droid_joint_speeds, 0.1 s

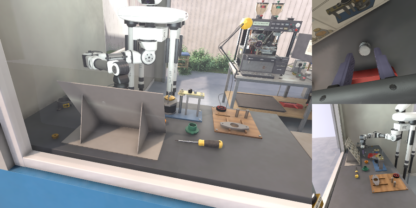R joints 58 88 -85 115 -89 95 -108, 683 -3 56, 0 1 -100, -26 -97 0, 37. Torso joints 625. Base. Camera 1501 337 517, -89 -18 -43, -22 97 4

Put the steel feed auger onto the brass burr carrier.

[0.03, -0.09, -0.15, 0.04, -0.15, -0.10, 0.01, 0.66, 0.001, 0.000, 0.000, 0.00]
